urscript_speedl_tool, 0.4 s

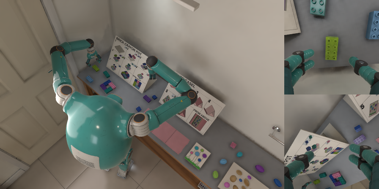R 90 1217 929, 5 92 39, 10 39 -92, 67, tips 0 -43 145, 12 41 146, -12 41 147. L -376 1446 1184, 0 100 0, -76 0 -65, 66, tips 0 42 145, 12 -41 147, -12 -41 146. Base. Camera 2281, 2 85 52, 100 -2 0

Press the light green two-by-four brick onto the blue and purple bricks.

speedl(in_tool([0.246, -0.023, -0.140, 0.09, 0.18, 0.39]), a=5) # right
rq_move(119) # right
set_thumb([0.000, 0.000, 0.000]) # right
set_index([0.000, 0.000, 0.000]) # right
set_middle([0.000, 0.000, 0.000]) # right
speedl(in_tool([0.000, 0.000, 0.000, 0.00, 0.00, 0.00]), a=5) # left
rq_move(120) # left
set_thumb([0.000, 0.000, 0.000]) # left
set_index([0.000, 0.000, 0.000]) # left
set_middle([0.000, 0.000, 0.000]) # left
set_base([0.000, 0.000, 0.000])
